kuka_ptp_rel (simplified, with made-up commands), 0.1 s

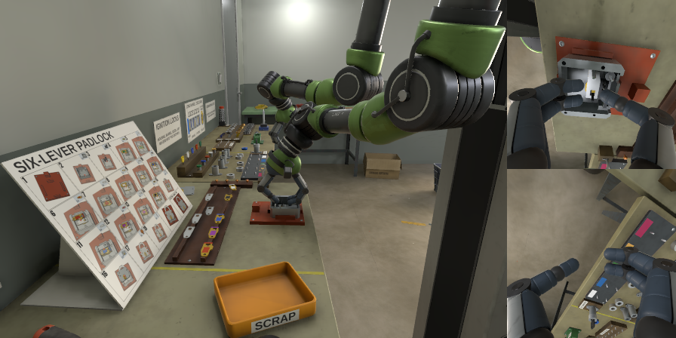R joints 46 2 94 -40 -102 -84, 296 -542 108, 0 0 -100, 85 53 0, 32, tips 0 -25 130, 12 24 131, -12 24 131. L joints -66 5 77 -39 -70 -102, 314 -153 32, 0 0 -100, 100 2 0, 22, tips 0 20 129, 12 -19 130, -12 -19 130. Torso joints 816. Base. Camera 330 602 372, 8 -95 -30, -100 -8 -2

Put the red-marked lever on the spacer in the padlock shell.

R: GRIP(41.5)
R: SET_thumb({thumb_x 0.0, thumb_y -8.4, thumb_z 0.5})
R: SET_index({index_x 0.0, index_y 7.7, index_z -0.1})
R: SET_middle({middle_x 0.0, middle_y 7.7, middle_z -0.1})
L: PTP_REL {A1 -0.02, A2 -0.19, A3 1.32, A4 0.25, A5 -0.89, A6 -0.74}
L: GRIP(21.6)
